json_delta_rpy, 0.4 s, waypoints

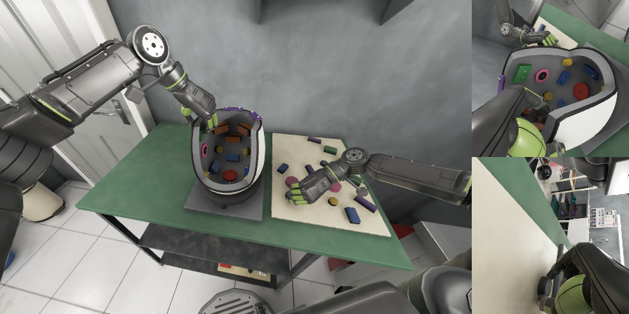R 367 -294 26, 51 40 -76, -62 79 0, 14, tips 15 27 124, 15 68 125, 7 44 68, -10 40 61, -21 39 55. L 532 -19 249, 39 5 -92, 44 87 23, 26, tips 15 -21 124, 21 -62 125, 8 -62 125, -10 -43 56, -22 -41 51. Base. Camera 104 -21 509, 71 -18 -68, -24 -97 0

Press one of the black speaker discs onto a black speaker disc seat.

{"right": {"position": {"x": -0.3, "y": -0.9, "z": 18.3}, "grip": 0.00, "thumb": {"thumb_x": 0.3, "thumb_y": 8.5, "thumb_z": -2.4}, "index": {"index_x": 1.8, "index_y": -8.5, "index_z": -2.4}, "middle": {"middle_x": 0.0, "middle_y": 0.5, "middle_z": -3.5}, "ring": {"ring_x": 0.0, "ring_y": 0.5, "ring_z": -2.8}, "little": {"little_x": -0.2, "little_y": 1.2, "little_z": -2.5}}, "left": {"position": {"x": -2.0, "y": -2.9, "z": -1.8}, "rotation": {"roll": -0.1, "pitch": -0.1, "yaw": -0.5}, "grip": 0.12, "thumb": {"thumb_x": 6.5, "thumb_y": -54.9, "thumb_z": -30.0}, "index": {"index_x": -2.2, "index_y": 27.0, "index_z": -12.7}, "middle": {"middle_x": -3.5, "middle_y": 23.5, "middle_z": -13.5}, "ring": {"ring_x": -0.3, "ring_y": 0.6, "ring_z": 0.1}, "little": {"little_x": 0.7, "little_y": 0.8, "little_z": 0.9}}}
